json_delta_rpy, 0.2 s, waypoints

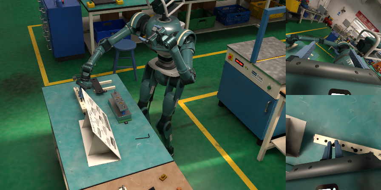R 652 -196 88, 38 2 -93, 5 -100 0, 10. L 375 162 608, -20 -97 -11, -90 14 41, 110. Base. Camera 1634 1284 1367, -60 -54 -59, -69 72 4

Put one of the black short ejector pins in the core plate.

{"right": {"position": {"x": 0.0, "y": 0.0, "z": 23.0}, "rotation": {"roll": 0.0, "pitch": 0.0, "yaw": -0.1}, "grip": 0.00}, "left": {"position": {"x": -0.1, "y": 0.0, "z": 0.1}}, "base": {"forward": 0.1, "left": 0.1, "turn_left": 0.0}}
